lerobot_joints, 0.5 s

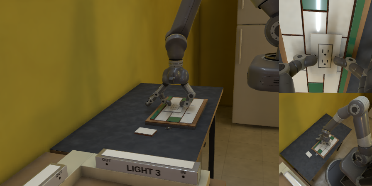R joints 13 33 19 129 -35 24 18, 468 27 34, 2 0 -100, 99 10 2, 36, tips 0 -31 159, 30 118 163, 0 28 160, -30 123 158. Torso joints 821. Base. Camera 50 1175 462, 44 -85 -29, -89 -45 -5
{"j1.pos": 13.3, "j2.pos": 32.6, "j3.pos": 18.8, "j4.pos": 129.1, "j5.pos": -35.0, "j6.pos": 24.4, "j7.pos": 17.8, "grip.pos": 23, "thumb_x.pos": 0.0, "thumb_y.pos": -30.8, "thumb_z.pos": 158.5, "index_x.pos": 30.3, "index_y.pos": 117.9, "index_z.pos": 163.0, "middle_x.pos": 0.0, "middle_y.pos": 28.3, "middle_z.pos": 160.4, "ring_x.pos": -30.3, "ring_y.pos": 123.4, "ring_z.pos": 158.2, "t1.pos": 820.7, "forward.pos": 0.0, "left.pos": 0.0, "turn_left.pos": 0.0}

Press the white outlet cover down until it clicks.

{"j1.pos": 21.0, "j2.pos": 21.2, "j3.pos": 27.2, "j4.pos": 132.5, "j5.pos": -28.5, "j6.pos": 33.4, "j7.pos": 7.8, "grip.pos": 45, "thumb_x.pos": 0.0, "thumb_y.pos": -46.0, "thumb_z.pos": 173.3, "index_x.pos": 30.3, "index_y.pos": 124.3, "index_z.pos": 157.4, "middle_x.pos": 0.0, "middle_y.pos": 45.6, "middle_z.pos": 177.2, "ring_x.pos": -30.3, "ring_y.pos": 125.7, "ring_z.pos": 156.6, "t1.pos": 820.9, "forward.pos": 0.0, "left.pos": 0.0, "turn_left.pos": 0.0}
